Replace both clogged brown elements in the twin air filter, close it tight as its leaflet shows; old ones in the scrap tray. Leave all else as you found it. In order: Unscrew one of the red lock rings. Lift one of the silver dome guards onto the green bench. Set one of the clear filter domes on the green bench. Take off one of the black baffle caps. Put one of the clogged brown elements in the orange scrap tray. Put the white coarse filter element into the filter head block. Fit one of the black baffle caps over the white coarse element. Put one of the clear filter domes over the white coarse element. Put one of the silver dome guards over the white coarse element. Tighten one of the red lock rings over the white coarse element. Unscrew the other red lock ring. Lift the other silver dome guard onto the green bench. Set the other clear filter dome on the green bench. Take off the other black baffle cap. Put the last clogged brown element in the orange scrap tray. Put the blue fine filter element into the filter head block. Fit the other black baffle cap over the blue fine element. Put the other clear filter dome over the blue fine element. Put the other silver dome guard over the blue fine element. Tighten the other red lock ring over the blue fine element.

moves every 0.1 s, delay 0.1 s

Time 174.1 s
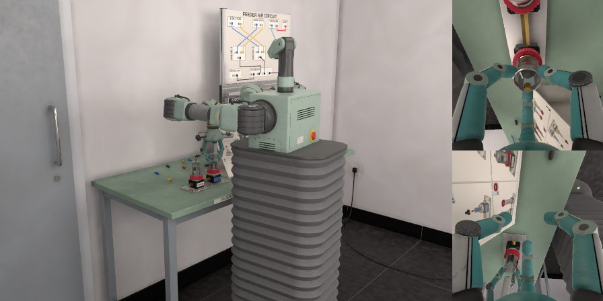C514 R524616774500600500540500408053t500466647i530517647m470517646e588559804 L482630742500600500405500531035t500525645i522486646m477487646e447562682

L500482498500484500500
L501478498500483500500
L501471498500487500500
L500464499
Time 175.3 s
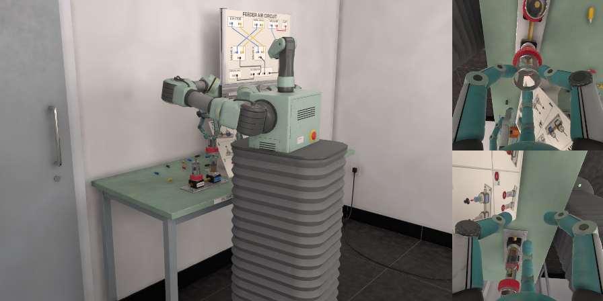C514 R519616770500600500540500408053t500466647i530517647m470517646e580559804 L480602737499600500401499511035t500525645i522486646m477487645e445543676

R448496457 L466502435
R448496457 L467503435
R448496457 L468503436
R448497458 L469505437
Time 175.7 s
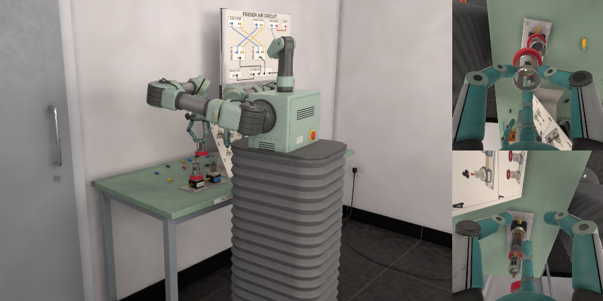C514 R500615756500600500540500408053t500466647i530517647m470517646e552559799 L467602715500600500401500511035t500525645i522486646m477487645e433545651

R452502461 L470513440
R458508466 L472525445
R472514476 L480542459
R484516486 L488555475t500475487m534518478
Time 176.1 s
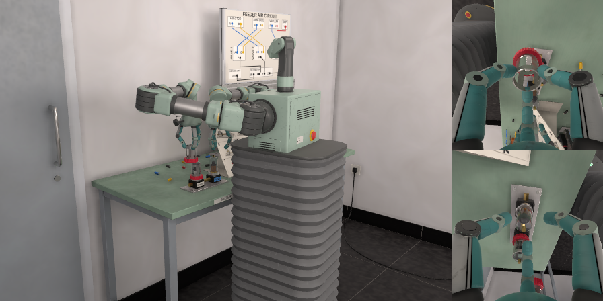C514 R486616745501600500540500408053t500466647i530517647m470517646e538559792 L458606698500600500401500511035t500525645i522486646m477487645e429548635

R495513494 L496564489
L500566497
L502562499
L502554499
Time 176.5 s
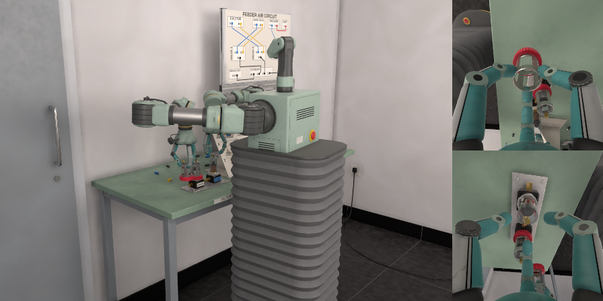C514 R482620742500600500540500408053t500466647i530517647m470517646e533563789 L455625692500600500401500511035t500525645i522487646m478487645e427560628

L501542499
L501531499
L501522500
L501516500
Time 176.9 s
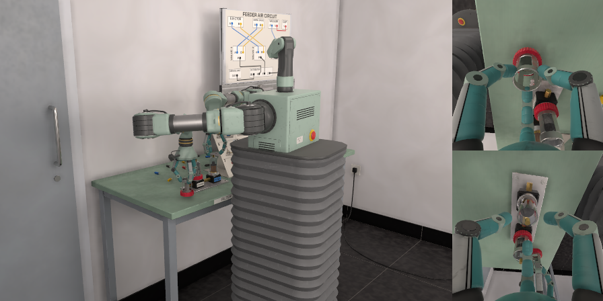C514 R482620742500600500540500408053t500466647i530517647m470517646e533563790 L455642692500600499401500511035t500525645i522487646m478487645e427571629

L501509500
hold
hold
hold
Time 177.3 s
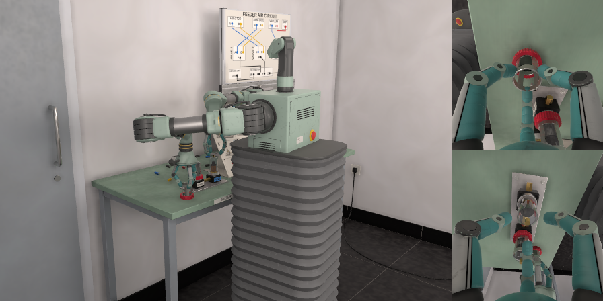C514 R482620742500600500540500408053t500466647i530517647m470517646e533563790 L455645692500600500401500511035t500525645i522487646m478487645e428573629

hold
hold
R501499501 L502499500
R502499501 L502499501
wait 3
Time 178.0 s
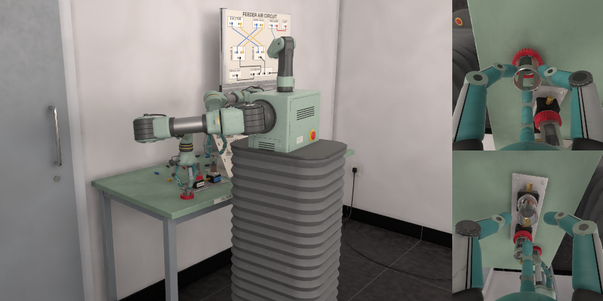C514 R482621742500600500540500408053t500466647i530517647m470517646e534563790 L455645692500600500401500511035t500525645i522487646m478486645e428573629

hold
R501506500 Lt500487494i482511491m518510491
R501514500 Lt500499500i499500500m501500500
R501525500 Lt500501500i501499500m499499500
R501532500 Lt500502500i502499500m498499500
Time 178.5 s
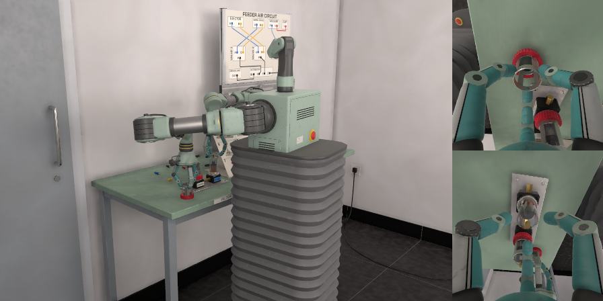C514 R482624742500600500540500408053t500466647i530517647m470517646e534565790 L455645692500600500401500511039t500527646i524486646m476486646e428573629

R501537500 Lt500503500i502499500m498498500
R501538499 L501498500t500500499i499501500m501500500
R501534499 L501492500t500507500i506497500m494497500
R501528499 L501486500t500507500
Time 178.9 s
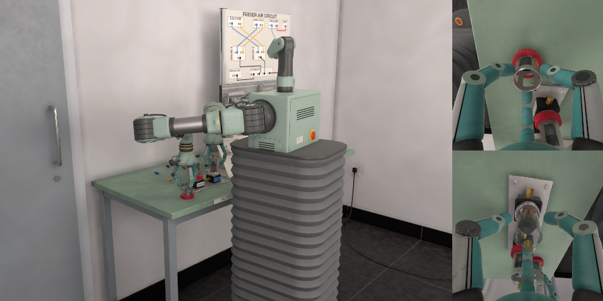C514 R482636742500600500540500408053t500466647i530517647m470517646e534573789 L455645692500600500401500511043t500530646i526485646m475484646e428573629

R501517500 L501480500t500507501m494497501
L501480499i503498501
R501502500 L501485499i502499500
L501491499t500501500m499500500
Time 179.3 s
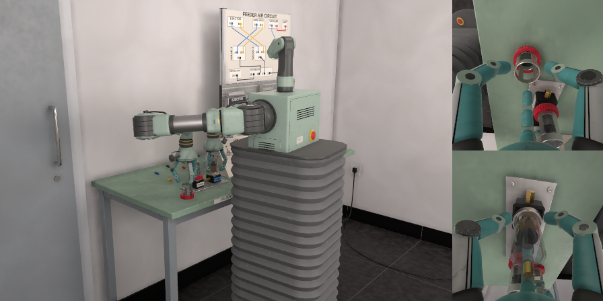C514 R482641742500600500540500408053t500466647i530517647m470517646e534576789 L455640692500600500401500511056t500536646i531482647m469482647e427570629

hold
Rt500505500i496498500m504498500
Ri495497500
Rt500506500i495497500m504498500
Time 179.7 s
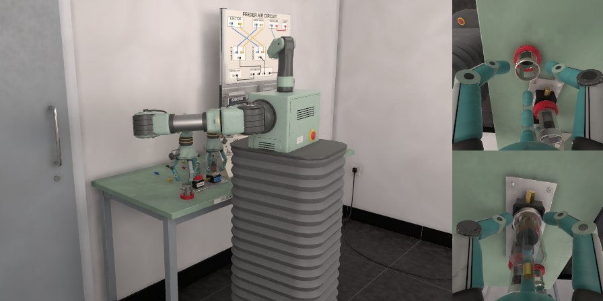C514 R482641742500600500540500408049t500468647i529517647m472516646e534576789 L455638692500600500401500511057t500537646i532482646m468482647e427569629

Rt500506500i495497500m504498500
Rt500505500i495497500m504498500
Rt500505500i495497500m504498500
Ri495497500m504498500
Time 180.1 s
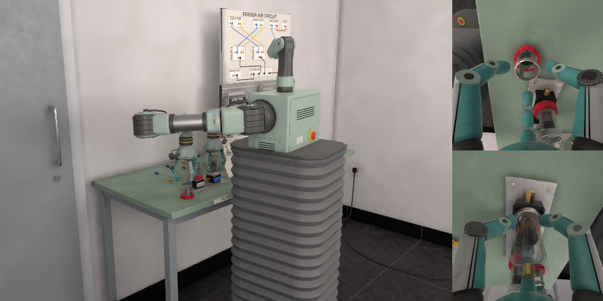C514 R482641742500600500540500408036t500475647i523513647m476513646e534576789 L455638692500600500401500511058t500537646i532482646m468482647e427569629

Rt500500499i499500499m504498500
Rt500504499i495497498m503498499
Rt500510496i489493495m509495496
Rt500514495i484490493m514492493
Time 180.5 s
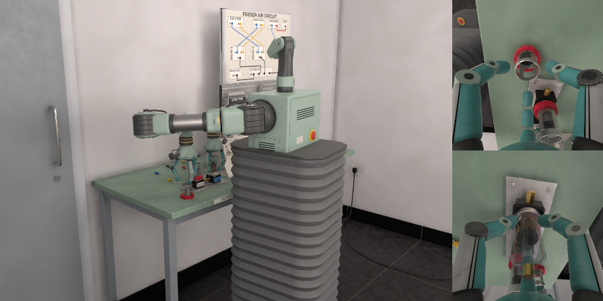C514 R482641742500600500540500408033t500476647i521512647m478512647e534576789 L455638692500600500401500511058t500537646i532482646m468482647e427569629

Rt500511496i487492494m511494495
Rt500510496
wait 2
R501491499
R501482499 L501497500
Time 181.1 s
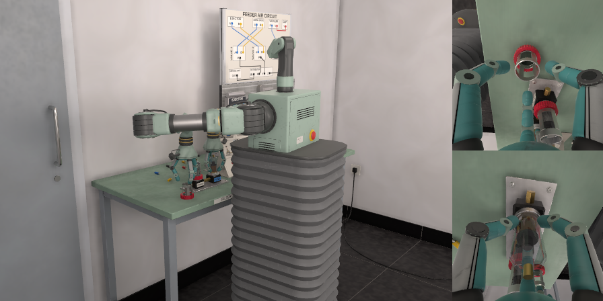C514 R482641742500600500540500408032t500477647i521512647m479512646e534576789 L455638692500600500401500511058t500537646i532482646m468482647e427569629

R501471499 L502491500
R501464500 L502483500
R501459500 L502469500
R504459501 L502456502
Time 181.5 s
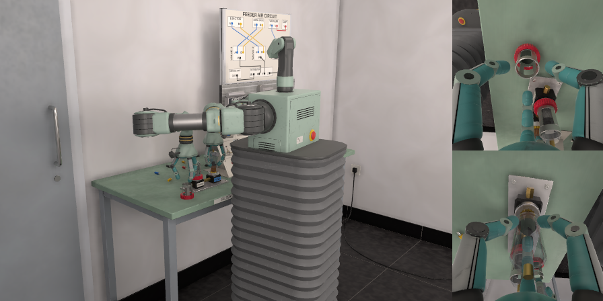C514 R482633742500600500540500408032t500477647i521512647m479512646e534572789 L455636693500600500401500511058t500537646i532482646m468482647e427568629

R518470507 L507447510
R535487515 L513447522t500496500i497502500m504502500
R551505522 L522459537t500489500i490506500m511506500
R560518527 L529473550t500489500
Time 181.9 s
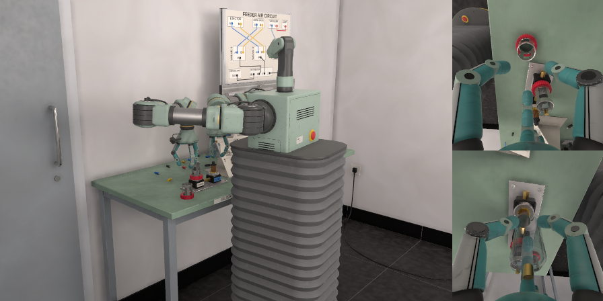C514 R490625746500600500540501408032t500477647i521512647m479512646e541566794 L458619698500600500401500511049t500532646i529483646m472484647e428557635

R564525528 L533486558500500500500t500488500i490506500m511506500
R565528528 L534494561t500488500i490506500m511506500
R565528527 L534497561t500489500i490506500m509506500
R564529526 L535499560t500495500i496502500m505503499
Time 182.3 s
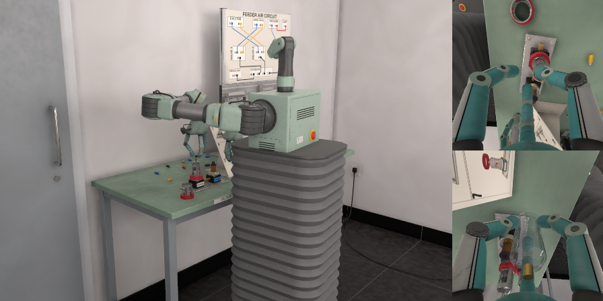C514 R508632754500600500540500408032t500477647i521512647m479512646e557570800 L467616715500600499401500511023t500519647i518490647m483490647e431555651

R562531525i489491494m511494495 L535500560t500497500i495502500m503502499
R557534523 L534503559t500498499i497502498m504502498
R540537516 L528514551t500493497i491505496m509505496
R523539508 L522525539t500498499i498502499m502501499
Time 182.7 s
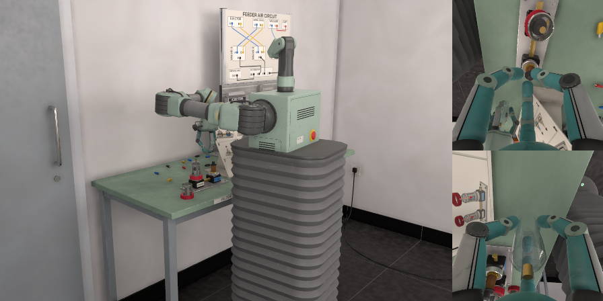C514 R529645763500600500540500408032t500477647i521512647m479512646e585575803 L479617736500600499401500511008t500513645i511494645m490494645e443556676

R508533502 L513530523t500496498i494503497m505503497
R501525499 L506527511t500503502i503498503m496498503
R500513498 L502517503t500500501i499500500m501500500
Lt500497499i496502498m505503498
